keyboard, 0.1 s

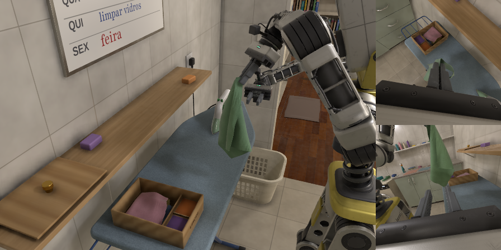R 255 553 1141, -39 4 -92, -92 0 39, 30. L 163 364 909, -60 76 -23, -28 7 96, 2. Base. Camera 1653, -1 50 87, 100 2 0

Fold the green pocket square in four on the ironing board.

L> q3
